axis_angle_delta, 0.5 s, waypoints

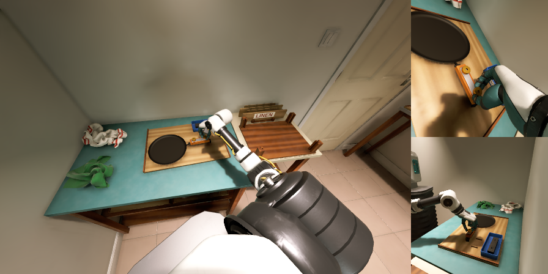R 506 -407 875, -1 0 -100, 99 16 -1, 17, tips 16 31 124, 24 62 125, 7 64 125, -10 43 56, -22 42 51. Base. Head -38 47. Camera 59 -55 1493, 53 -42 -74, -62 -79 1

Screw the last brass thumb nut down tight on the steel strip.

position: 0.2 -0.2 0.0; rotation: -0.01 0.00 -1.00 63.7; gripper: 0.2; thumb: 0.1 1.6 -0.5; index: -0.1 -0.4 -0.1; middle: 0.0 -0.7 -0.2; ring: 0.0 0.0 0.0; little: 0.0 0.0 0.0
base: 0.0 0.0 0.0
head: 0.1 0.0
